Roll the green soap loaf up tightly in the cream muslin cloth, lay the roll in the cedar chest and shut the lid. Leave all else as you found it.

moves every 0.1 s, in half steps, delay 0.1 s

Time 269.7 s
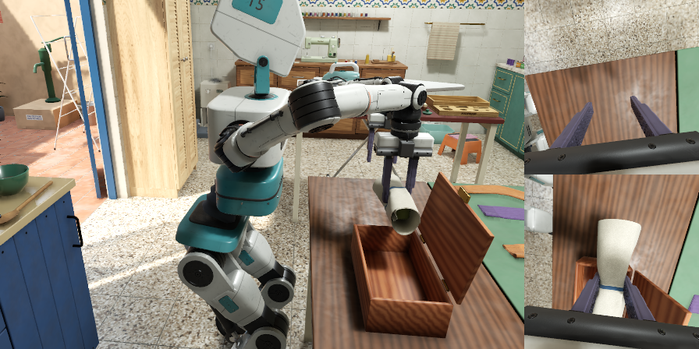C523 R585617478502600497600498491043e525546438 L607630587499600500600501490078e570580650

R461506395502500501500e430532443
R460506397502500501500e429534449
R465504406e436540457
R469504421500500500500e448534469
R480502449502500501500e466520482
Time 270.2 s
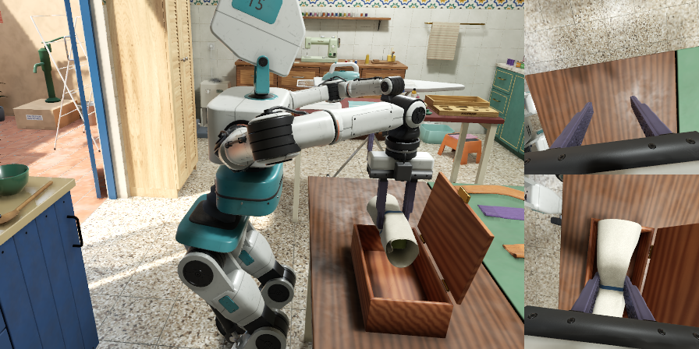C523 R575619451503600499600497491043e506557422 L607630587499600500600500490078e570580650

R492500479
hold
hold
hold
R500518500
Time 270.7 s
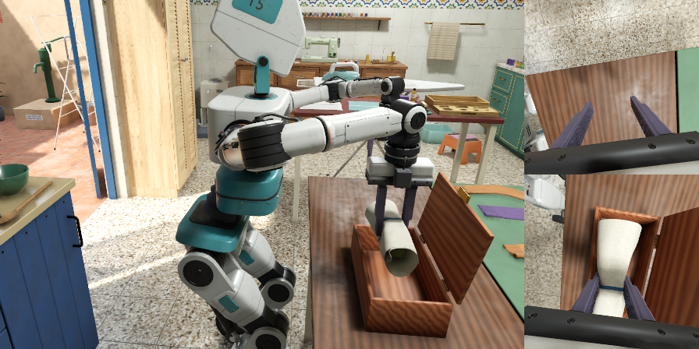C523 R573620446502600500600498491043e502560419 L607630587500600500600500490078e570580650

R502542501e502530490
R502560501e502532490
R500570500e502528492
R504574500499500497500e504534491
R512574499e508534493
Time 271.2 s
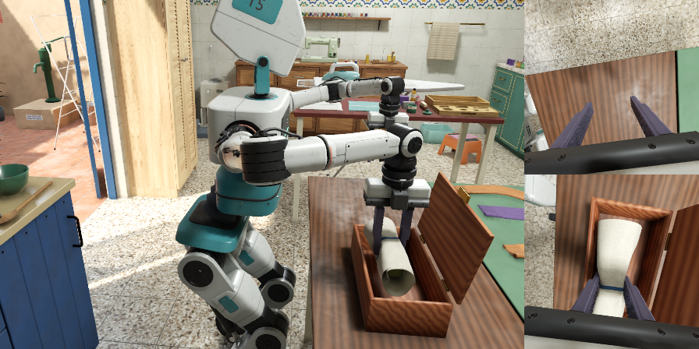C523 R574634446503600500600497491043e503565418 L607630587500600500600500490078e570580650

R523564498501500494500e512520499
R532550497500500491500e517514501
R534534498500500491500e514506502
R529522498499500493500e512500503
R517508497e508504502
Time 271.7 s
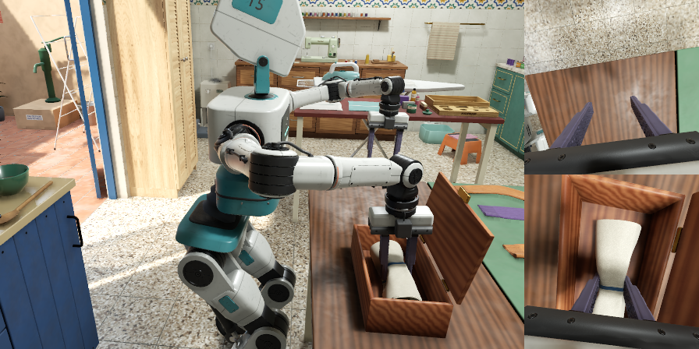C523 R581649445509600500599491491043e506571417 L607630587500600500600500490078e570580650

R504500500499500497500e500500500
Re498502499
hold
hold
R500502500500500500523
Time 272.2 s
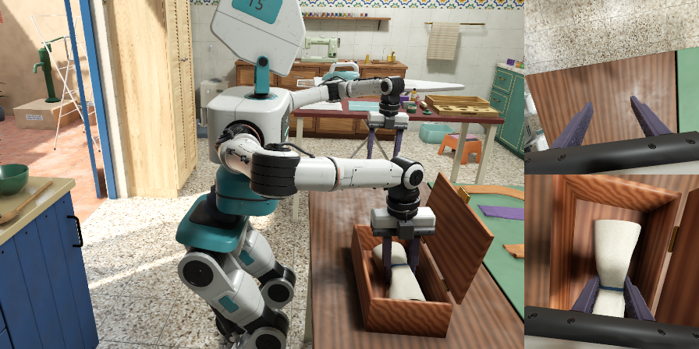C523 R582650445510599499599490491043e507571417 L607630587500600500600500490078e570580650

hold
hold
hold
hold
R500500500
R500496500
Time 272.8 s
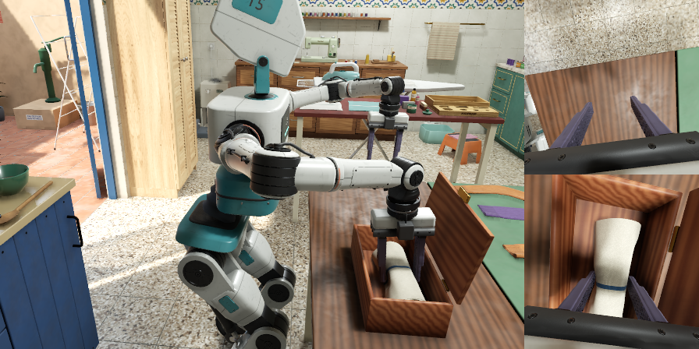C523 R582650445510599499599490491066e507572417 L607630587500600500600500490078e570580650

R500472500
R500442500
R500412500
R503392499e498462510
R502382501
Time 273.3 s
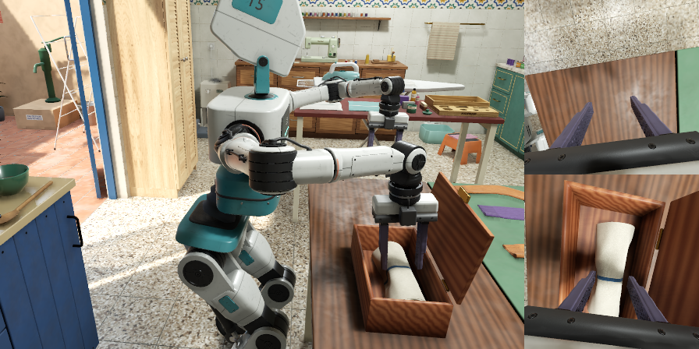C523 R582638445510599499599490491066e506569418 L607630587500600500600500490078e570580650

R500380500
R500380500
R504380500
R513380500e525448532
R525388498e533442542
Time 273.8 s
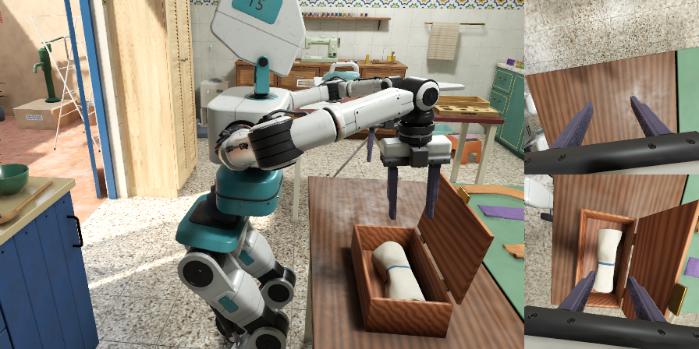C523 R583605445510599499599490491066e508558422 L607630587500600500600500490078e570580650

R557416496e557450553
R587448492e580464564
R591482490
R575502491
R543508494
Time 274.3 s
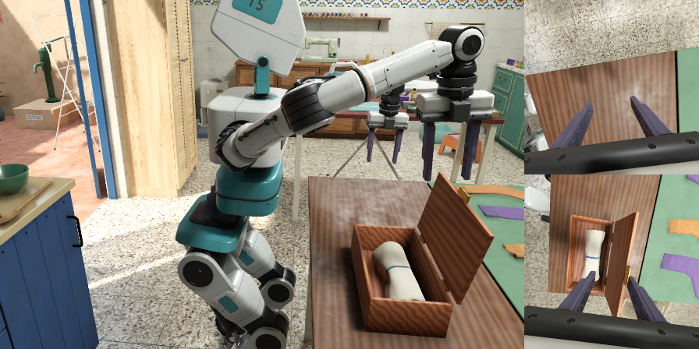C523 R599585444509600500599491491066e524546437 L607630587500600500600500490078e570580650

hold
hold
hold
hold
hold
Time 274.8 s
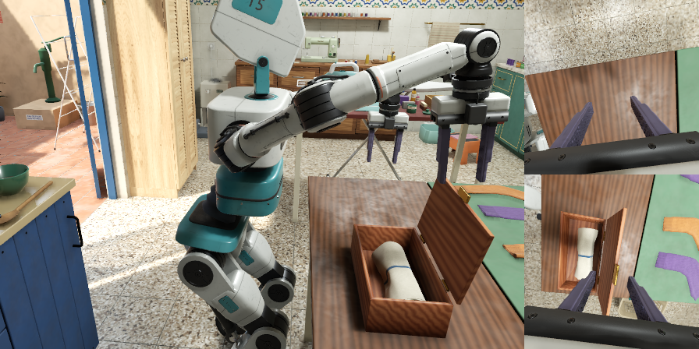C523 R605585444510599499599490491066e529547440 L607630587500600500600500490078e570580650

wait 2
R503502499
hold
R500500500
hold
R500514500
R500542500
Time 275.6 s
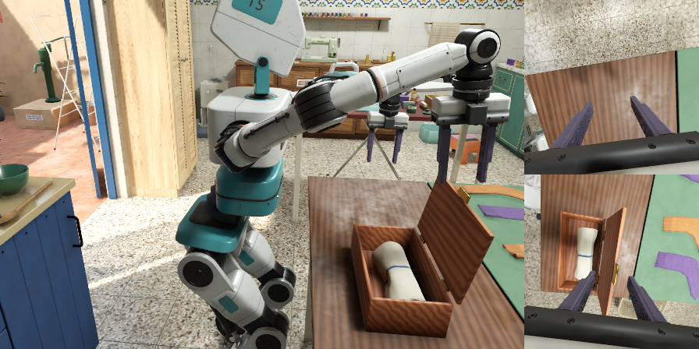C523 R605586443510599499599490491066e529547440 L607630587500600500600500490078e570580650

R496566498
R494576499
R478556501
R454518505
R437494508e446498468
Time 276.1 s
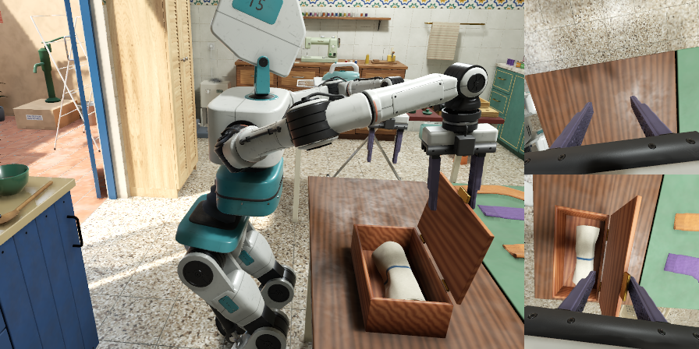C523 R601601443510599499599490491066e524553433 L607630587499600500600501490078e570580650

R430494507e444500469
R427500505
R421510507
R417520507
R417532507
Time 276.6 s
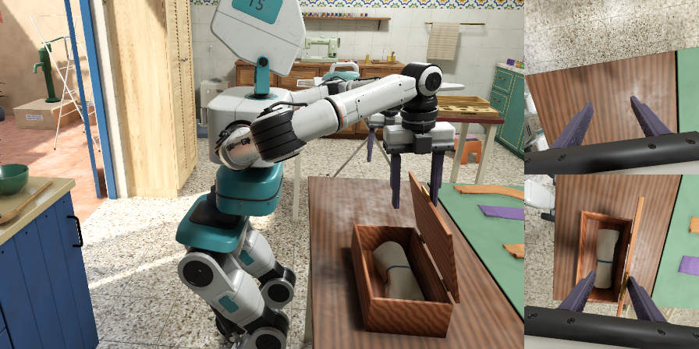C523 R581602445511599499599489491066e508556423 L607630587499600500600501490078e570580650

R421544507
R429554506
R438562506
R449566505
R461566504
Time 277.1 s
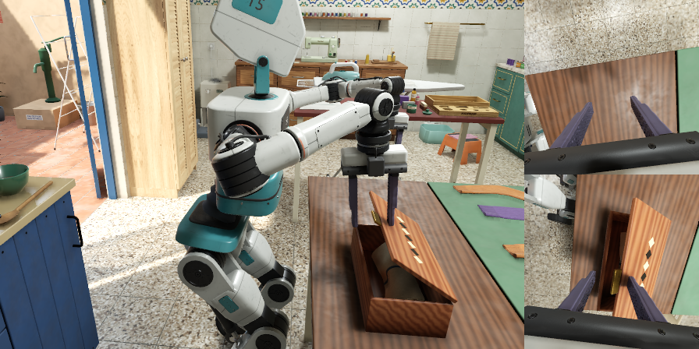C523 R561616447511599499599489491066e492569415 L607630587499600500600501490078e570580650

R470562503
R479554501
R488546501
R493538501
R496530500
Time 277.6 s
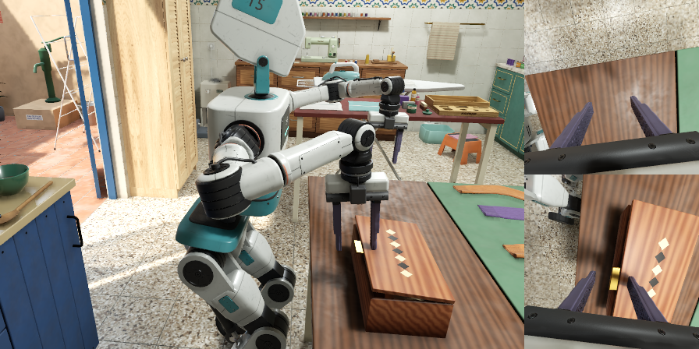C523 R555631448510599499599490491066e484579413 L607630587500600500600500490078e570580650

R498520499
R500508500
R500508500
hold
hold
R503484499501500503534
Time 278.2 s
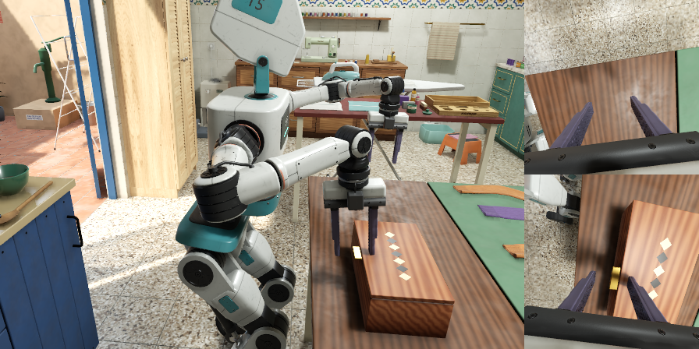C523 R555634448511599499599489491066e483581413 L607630587500600500600500490078e570580650

R507458499e518474504
R513430500e522456506
R513414500e525454507
R513408500
R514410498
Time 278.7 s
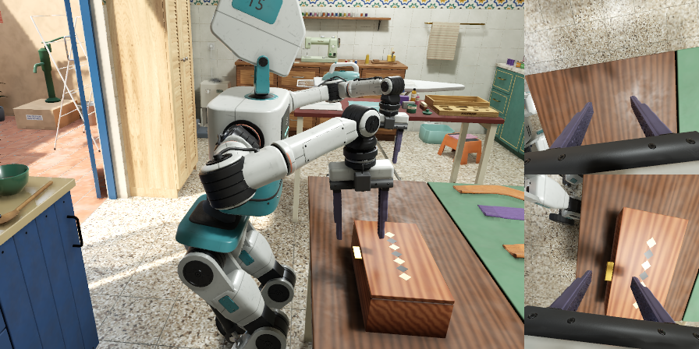C523 R557620447510599499599490491092e487573414 L607630587500600500600500490078e570580650

R512424499
R509444500
R504470500
R503490499
hold
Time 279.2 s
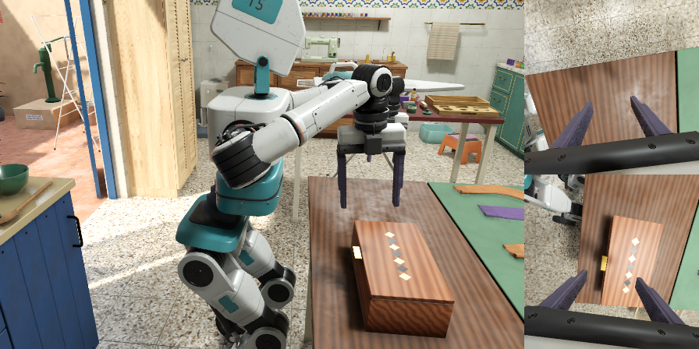C523 R560602447510599499599490491100e492565416 L607630587500600500600500490078e570580650

hold
hold
hold
hold
hold
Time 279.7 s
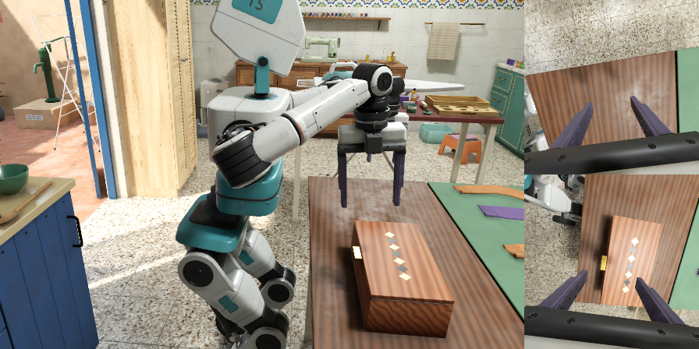C523 R560602447510599499599490491100e492565416 L607630587500600500600500490078e570580650

hold
hold
hold
hold
hold
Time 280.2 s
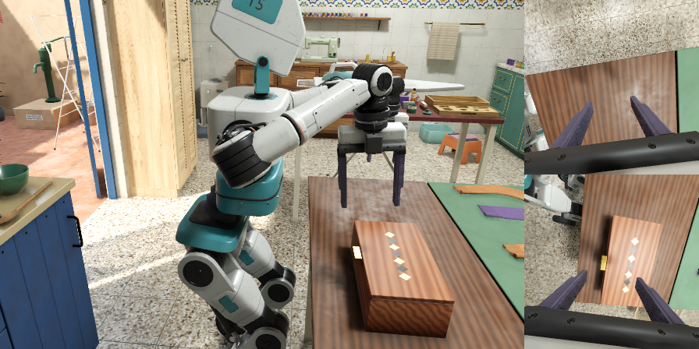C523 R560602447510599499599490491100e492565416 L607630587500600500600500490078e570580650

done
